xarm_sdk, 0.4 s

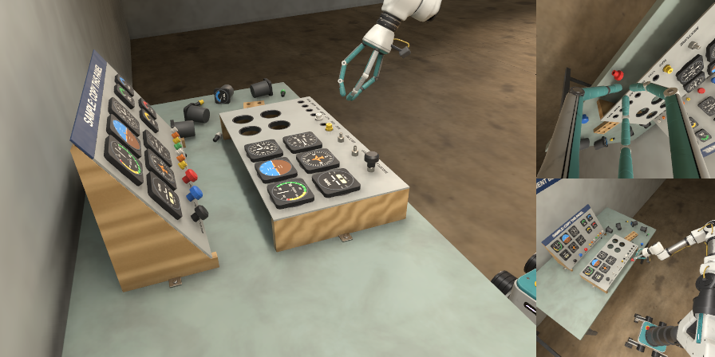R 451 -538 933, 50 -11 -86, 87 4 50, 17, tips 0 -15 199, 13 8 199, -13 8 200. Base. Camera 1146 415 1392, -34 -78 -53, -89 44 -8
arm.set_servo_cartesian([451.4, -538.2, 932.7, 150.1, 6.5, 88.7])
arm.set_gripper_position(85)
arm.move_thumb(0.0, -14.9, 199.2)
arm.move_index(13.1, 7.5, 199.4)
arm.move_middle(-13.3, 7.7, 199.5)
base.move(0.0, 0.0, 0.0)

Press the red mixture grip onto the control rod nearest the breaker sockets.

arm.set_servo_cartesian([443.6, -541.7, 900.7, 138.2, 18.7, 99.0])
arm.set_gripper_position(99)
arm.move_thumb(0.0, -16.3, 199.2)
arm.move_index(14.5, 8.1, 199.4)
arm.move_middle(-14.4, 8.7, 199.5)
base.move(0.0, -0.1, 0.0)
